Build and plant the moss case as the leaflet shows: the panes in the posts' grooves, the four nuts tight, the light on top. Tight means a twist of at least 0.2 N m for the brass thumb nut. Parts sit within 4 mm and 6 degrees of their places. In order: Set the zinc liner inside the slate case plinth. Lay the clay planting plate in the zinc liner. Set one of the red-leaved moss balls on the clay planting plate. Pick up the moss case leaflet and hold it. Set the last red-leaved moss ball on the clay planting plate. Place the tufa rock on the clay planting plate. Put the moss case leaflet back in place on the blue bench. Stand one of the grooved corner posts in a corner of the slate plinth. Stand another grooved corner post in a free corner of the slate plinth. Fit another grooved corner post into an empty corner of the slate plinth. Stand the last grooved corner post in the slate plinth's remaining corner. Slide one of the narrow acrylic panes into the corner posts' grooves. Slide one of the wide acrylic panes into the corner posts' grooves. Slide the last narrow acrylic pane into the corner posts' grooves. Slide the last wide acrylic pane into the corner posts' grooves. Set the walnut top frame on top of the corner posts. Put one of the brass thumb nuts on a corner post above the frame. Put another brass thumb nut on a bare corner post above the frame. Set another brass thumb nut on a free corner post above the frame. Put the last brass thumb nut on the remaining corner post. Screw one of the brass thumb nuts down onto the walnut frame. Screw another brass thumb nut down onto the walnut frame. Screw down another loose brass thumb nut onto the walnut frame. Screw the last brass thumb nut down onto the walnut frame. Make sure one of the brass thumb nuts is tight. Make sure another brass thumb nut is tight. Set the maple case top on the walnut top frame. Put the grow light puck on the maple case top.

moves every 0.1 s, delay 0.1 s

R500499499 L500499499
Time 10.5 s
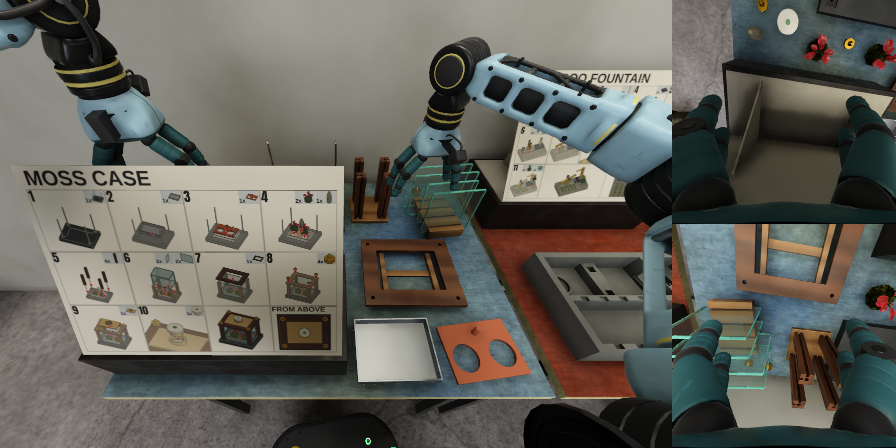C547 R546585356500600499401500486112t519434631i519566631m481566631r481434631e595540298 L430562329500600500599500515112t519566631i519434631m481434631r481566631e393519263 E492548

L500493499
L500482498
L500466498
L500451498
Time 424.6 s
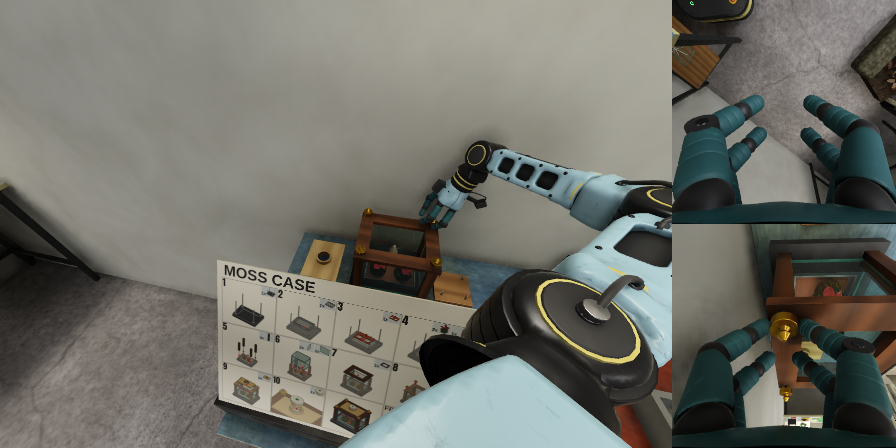C544 R566623382467594510473500404024t519480632i519520632m481515631r481484631e602556303 L361601244500600500416500446035t519526631i519474631m481474631r481526631e386545171 E461544

R504499503500554500500t500526488i500464481m500470482r500530482
R505499503500562501500t500527486i500461476m500472481r500529481
R506498502501565501500i500461476m500476484r500524484
R506498501501566501500e501496498
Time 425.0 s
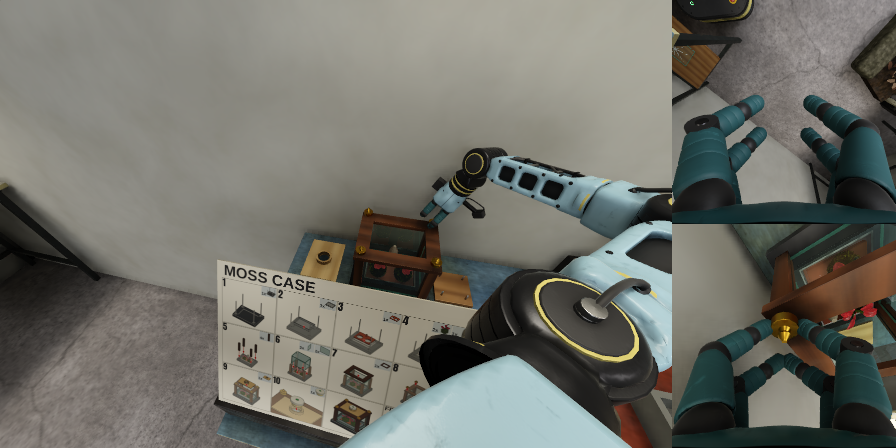C544 R568624383477594525427500431019t519483631i519518631m481505627r481495627e604556298 L361601244500600500416500446035t519526631i519474631m481474631r481526631e386545171 E461544

R507498500501566500500e498498504 Le500497501
R507498499501567500500e495500511
R507498498501567500500e492499516
R507498497501567500500e488501520
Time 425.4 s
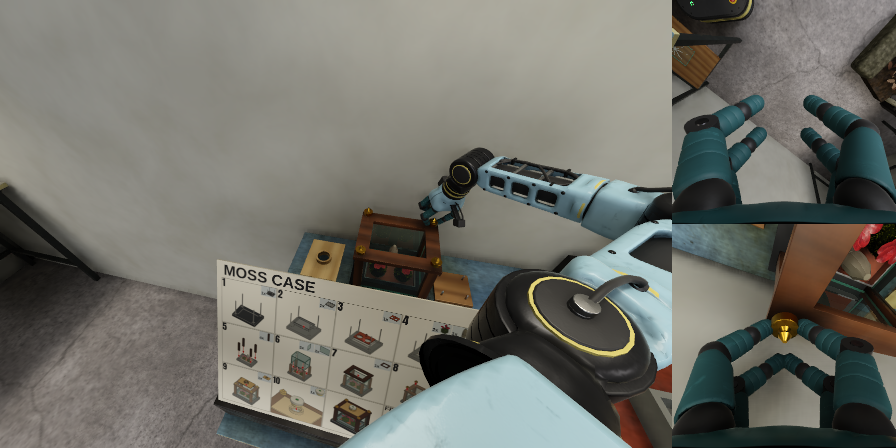C544 R570623384500594534400500498018t519484631i519518631m481505627r481495627e604555299 L361601244500600500416500446035t519526631i519474631m481474631r481526631e386545171 E461544

R506498496501567500500
R506498494500567500500
R505498494500567500500
R504498493500567500500
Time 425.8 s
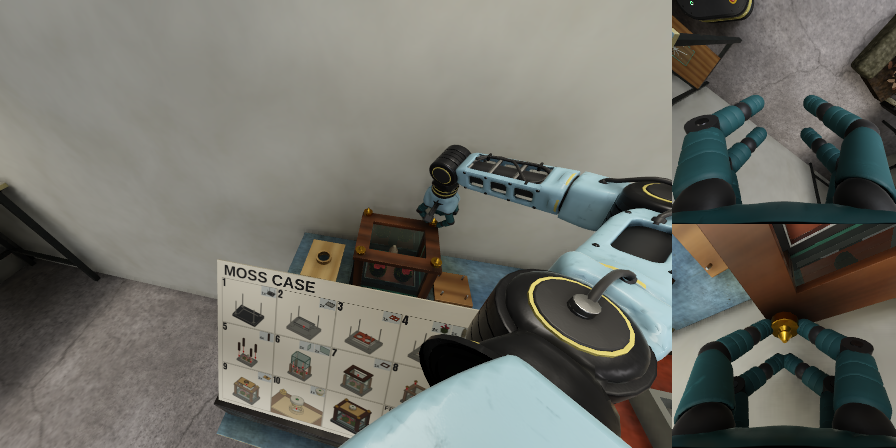C544 R573624383523594525425500567018t519484630i519518631m481505627r481495627e600555306 L361601244500600500416500446035t519526631i519474631m481474631r481526631e386545171 E461544

R503498492501567500500
R501498492501567500500
R500498493500564500500
R499498494500546500500
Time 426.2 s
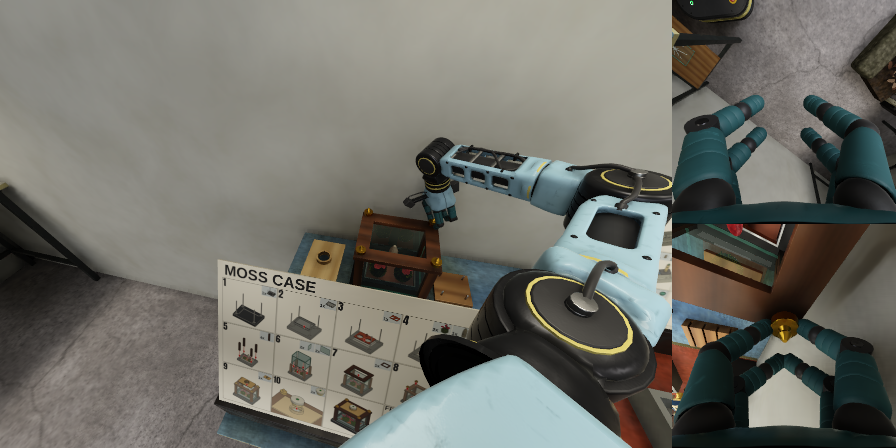C544 R575624381534594504490500600018t519484631i519518631m481505627r481495627e594555314 L361601244500600500416500446035t519526631i519474631m481474631r481526631e386545171 E461544

R499498497500526500500
hold
hold
hold
